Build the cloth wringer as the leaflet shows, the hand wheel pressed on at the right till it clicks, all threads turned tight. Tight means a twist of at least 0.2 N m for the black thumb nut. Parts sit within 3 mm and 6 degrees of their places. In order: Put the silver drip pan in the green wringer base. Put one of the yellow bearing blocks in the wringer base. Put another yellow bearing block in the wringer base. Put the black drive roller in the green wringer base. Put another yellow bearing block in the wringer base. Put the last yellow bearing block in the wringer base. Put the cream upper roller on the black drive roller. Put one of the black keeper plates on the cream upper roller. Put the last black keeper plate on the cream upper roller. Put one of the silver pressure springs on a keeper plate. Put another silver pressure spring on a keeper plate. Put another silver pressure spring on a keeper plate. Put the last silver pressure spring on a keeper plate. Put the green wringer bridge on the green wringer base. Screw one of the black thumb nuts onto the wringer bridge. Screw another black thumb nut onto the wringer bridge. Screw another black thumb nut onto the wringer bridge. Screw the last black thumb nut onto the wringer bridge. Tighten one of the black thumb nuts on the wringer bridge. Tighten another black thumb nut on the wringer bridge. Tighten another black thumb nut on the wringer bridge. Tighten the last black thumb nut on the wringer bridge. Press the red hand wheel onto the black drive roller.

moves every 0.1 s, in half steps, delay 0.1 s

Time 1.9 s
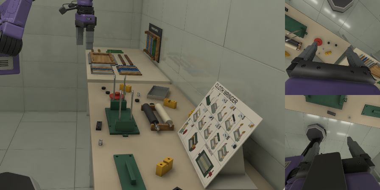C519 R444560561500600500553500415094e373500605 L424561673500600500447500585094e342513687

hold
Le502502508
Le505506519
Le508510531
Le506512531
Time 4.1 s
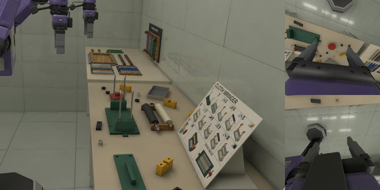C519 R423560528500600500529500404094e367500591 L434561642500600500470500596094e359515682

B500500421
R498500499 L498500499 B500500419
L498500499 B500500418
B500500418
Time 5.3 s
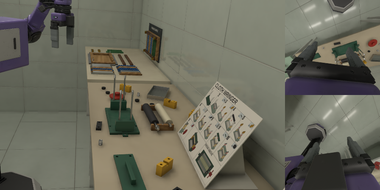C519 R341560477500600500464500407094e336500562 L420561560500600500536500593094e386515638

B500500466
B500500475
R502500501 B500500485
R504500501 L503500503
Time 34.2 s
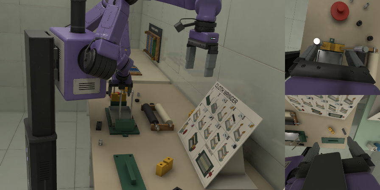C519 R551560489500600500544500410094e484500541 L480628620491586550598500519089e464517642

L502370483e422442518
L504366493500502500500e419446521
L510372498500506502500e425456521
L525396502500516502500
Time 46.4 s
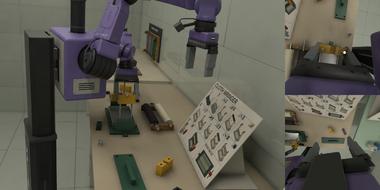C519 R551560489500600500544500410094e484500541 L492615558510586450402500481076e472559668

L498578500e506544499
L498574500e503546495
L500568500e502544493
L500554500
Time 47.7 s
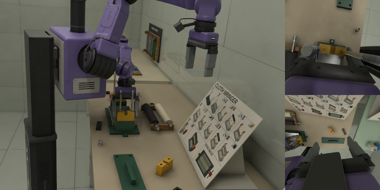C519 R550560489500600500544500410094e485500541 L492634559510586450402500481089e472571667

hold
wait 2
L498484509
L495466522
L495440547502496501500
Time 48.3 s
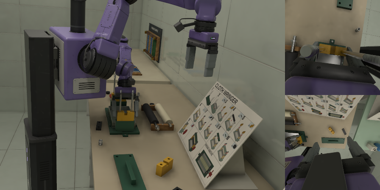C519 R551560489500600500544500410094e484500541 L492634559510586450402500481089e472571667

L496426571503490503500e451446560
L500422595506480509500e434442573
L505426614509470510500e419440572
L508430626512464514500e409442571
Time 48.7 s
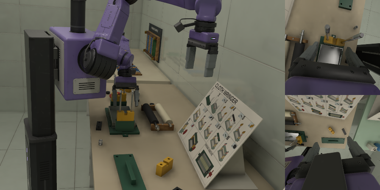C519 R551560489500600500544500410094e485500541 L491623569511587452403499476089e465563676

L509434630514460513500e403444564
L509434632514460515500e399454559
L510436634514458515500e400456546
L510436634512458515500
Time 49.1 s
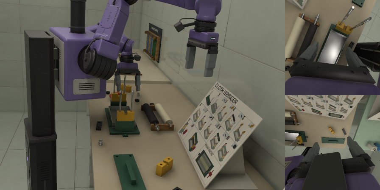C519 R551560489500600500544500410094e484500541 L493613587514590459410495458089e450554688

L510436634512458515500
L510436634512458515500
L510436636514460515500
L508436636514460515500
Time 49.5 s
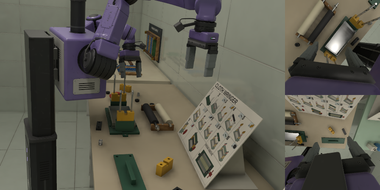C519 R550560489500600500544500410094e484500541 L495601613515594470425491434089e433548694

L508436636514458515500
L508436636514458515500e451484502
L508438636514458515500e461490502
L509448638515458517500
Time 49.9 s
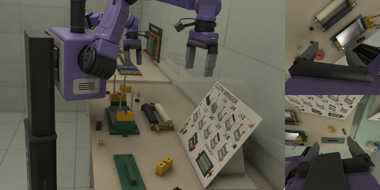C519 R550560489500600500544500410094e484500541 L496590635513597481443492418089e421545695

L507458641515456517500
L508470645515456517500
L508480645515456517500
L506490637514458515500
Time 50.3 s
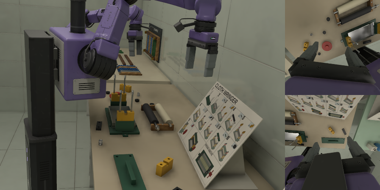C519 R551560489500600500544500410094e484500541 L497583658508599490466494406089e417543695

L505496623514462513500
L503500594511470510500
L502500565508480506500
L503500534
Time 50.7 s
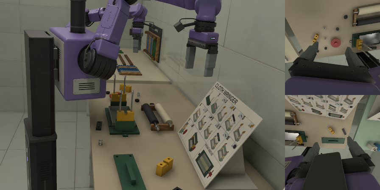C519 R551560490500600500544500410094e484500541 L498581679502600498487498401089e416542695

L500500516
L500500506502498501500
hold
L500500500
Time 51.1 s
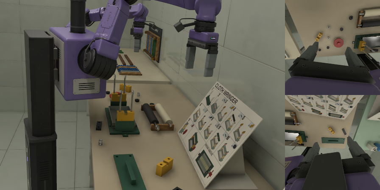C519 R551560489500600500544500410094e484500541 L499581683500600500492500400089e417542695

hold
R500502500
R501508504499498504500
R500522508496498509500e508502500
R502540516494494516500e516504498
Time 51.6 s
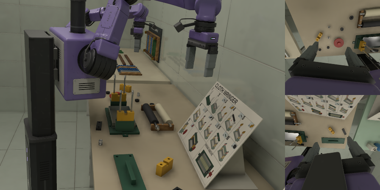C519 R551560490500600500544500410094e485500541 L499581683500600500492500400089e417542695

R504558522491492523500e522504496
R502574532489488530500e530508494
R500590539484484535500e538510494
R497602546481478540500e544514493
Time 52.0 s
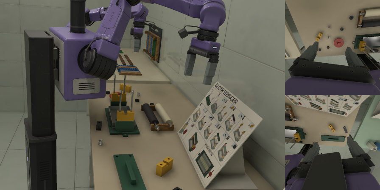C519 R551569493488599495548502412094e488501541 L499581683500600500492500400089e417541695

R493612553477474541500e548518494
R489618563477468541500e551520491
R485622572477460539500e554524492
R480624582480454534500e553526490
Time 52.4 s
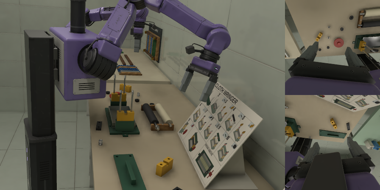C519 R550587501466592480559504419094e496504540 L499581683500600500492500400089e417542695

R476624593483448529500e555528490
R473620606487444522500e555530488
R471614619496440516500e552532487
R468606632504438509500e550532485
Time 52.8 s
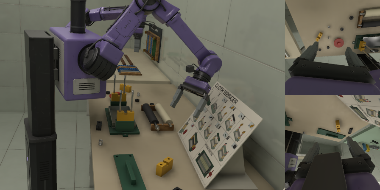C519 R547608516459581459578509439094e505509538 L499581683500600500492500400089e417541695

R463594646513438503500e547532484
R458580659522442496500e545532482
R454564669529446493500e543532481
R450546674537450491500e540532479
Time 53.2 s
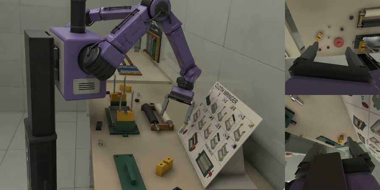C519 R541625540472582449595514471094e514514536 L499581683500600500492500400089e417541695

R448526674543456489500e536530478
R447506671547462490500e531526477
R449490662549470490500e527524477
R453476648547476492500e525522477
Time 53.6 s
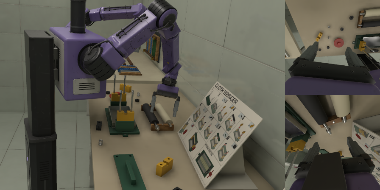C519 R532631569490592463599511500094e520520534 L499581683500600500492500400089e417542695

R457468631546480492500e521520478
R464464610540484494500e518516481
R469464588534490495500e514514484
R478468566526492495500e511510487
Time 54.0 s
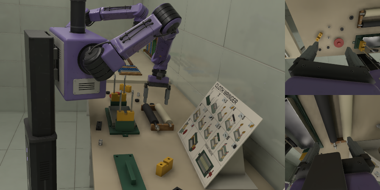C519 R525626592498599487599504515094e523523531 L499581683500600500492500400089e417542695

R486478543518496497500e508508490
R491488523
hold
hold
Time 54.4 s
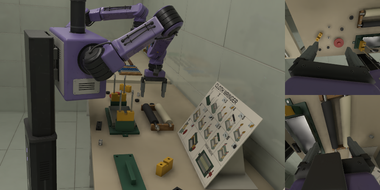C519 R522622601500600499598500519094e525525529 L499581683500600500492500400089e417542695

hold
R500516500502500500487
R502536500502500500470
R502560500
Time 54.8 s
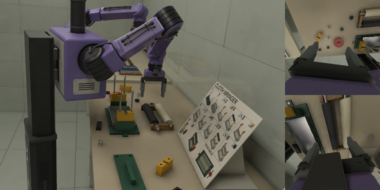C519 R522623601500600500598500519094e525525529 L499581683500600500492500400089e417542695

R502574500
R500568500e516534523
R500550500e514526513
R500528500502500500500e508516506
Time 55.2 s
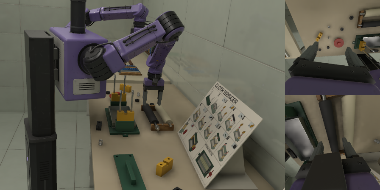C519 R522634601500600500598500519064e527529533 L499581683500600500492500400089e417542695

hold
R500504500
hold
hold
R500508500
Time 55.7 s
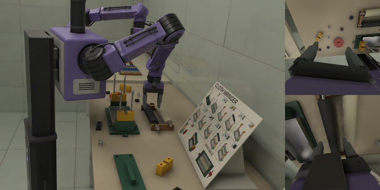C519 R522637601500600500598500519064e528531534 L499581683500600500492500400089e417542695

R500516500
R500532498
R500546498
R500556500
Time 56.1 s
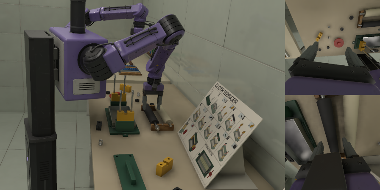C519 R522640601500600500598500519064e528532535 L499581683500600500492500400089e417542695

R500554500
R500544500
R500530500
R500516500
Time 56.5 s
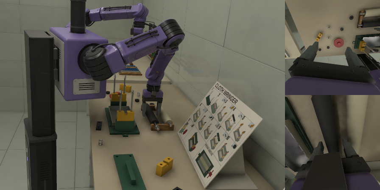C519 R522649601500600500598500519064e529537539 L499581683500600500492500400089e417542695

hold
hold
R500500498500500500460
R500500498500500500460
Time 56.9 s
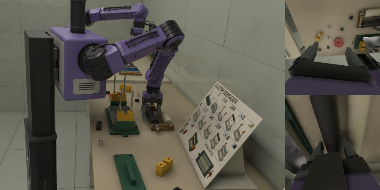C519 R522650601500600500598500519064e529538540 L499581683500600500492500400089e417542695

R500500500500500500460
R504500501500500500461
R504498501e505504495
R504488501e502498493
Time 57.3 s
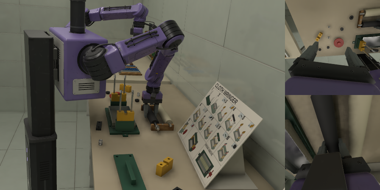C519 R522650601500600500598500519039e529538540 L499581683500600500492500400089e417542695

R504474499e499488488
R502450500e495472479
R498428499e491460471
R484410496e485448465
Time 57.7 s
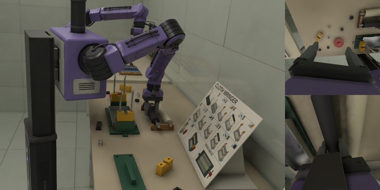C519 R522646601500600500598500519039e529537538 L499582683500600500492500400089e417542695

R468396490e477440460
R450388484e470432456
R437382479e463430454
R428380475e458430451
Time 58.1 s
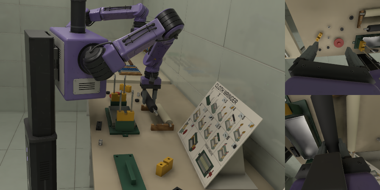C519 R517629599500600501598500519039e526527532 L499581683500600500492500400089e417542695

R425378474e454434448
R425378474e451440446
R425378474e449446447
R423378474e449450447
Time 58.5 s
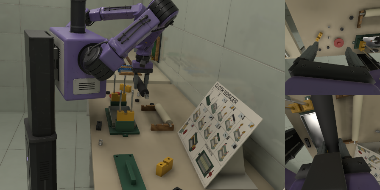C519 R505609595500600501598500519039e519515523 L499582683500600500492500400089e417541695

R425382474e450456449
R430400477
R437424479
R448464482
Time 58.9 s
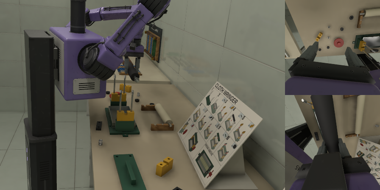C519 R493591591500600501598500519039e510508514 L499581683500600500492500400089e417541695

R462506487
R477556491
R489592497e515512544
R494620500e522518562
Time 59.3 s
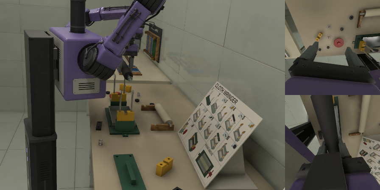C519 R486593589500600500598500519039e507505513 L499581683500600500492500400089e417541695

R498630500e523522575
R498624500e517524576
R498608499e512524571
R498580499
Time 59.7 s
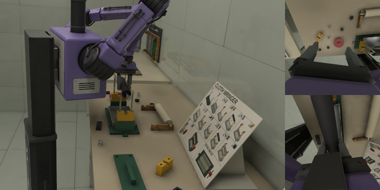C519 R486615589500600500598500519039e510509525 L499582683500600500492500400089e417541695

R499552496
R500528498
R500512498
hold
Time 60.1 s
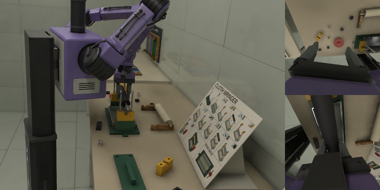C519 R486624589500600500598500519039e511511533 L499581683500600500492500400089e417541695

hold
R500498500
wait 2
R498510500
R498522499
R498536499
